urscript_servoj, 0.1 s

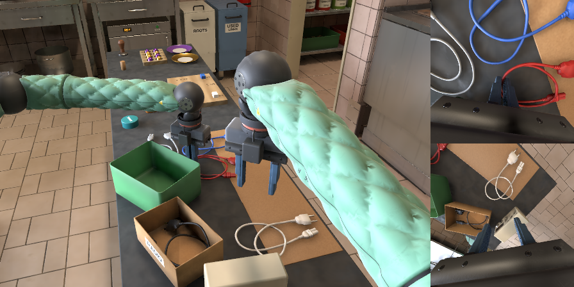R joints 85 73 -69 125 -82 104 -132, 591 -390 220, 0 0 -100, 9 -100 0, 50. L joints 83 17 -88 83 -97 88 -111, 839 -76 16, 0 0 -100, 6 -100 0, 6. Torso joints 503. Camera 103 -584 645, 73 42 -54, 49 -87 -2
servoj([1.4862, 1.2775, -1.2003, 2.1898, -1.4300, 1.8140, -2.3118]) # right
rq_move(139) # right
servoj([1.4500, 0.3033, -1.5424, 1.4572, -1.6902, 1.5435, -1.9329]) # left
rq_move(240) # left
set_torso([0.503])

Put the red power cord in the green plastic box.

servoj([1.4863, 1.2782, -1.2000, 2.1910, -1.4300, 1.8138, -2.3113]) # right
servoj([1.4746, 0.2994, -1.5291, 1.4614, -1.6703, 1.5685, -1.9260]) # left
rq_move(254) # left
